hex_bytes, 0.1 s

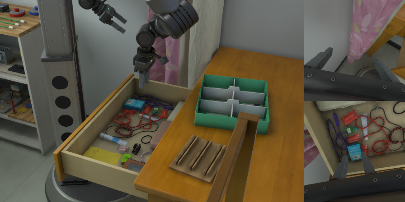R -31 761 1306, -7 100 2, -35 0 -94, 34. L -138 687 1736, 77 64 2, 1 2 -100, 110. Base. Camera 1526, 0 54 84, 100 0 0

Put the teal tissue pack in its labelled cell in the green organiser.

76B7EB89F7FF7CE81CAFC800800800800800800000800800800
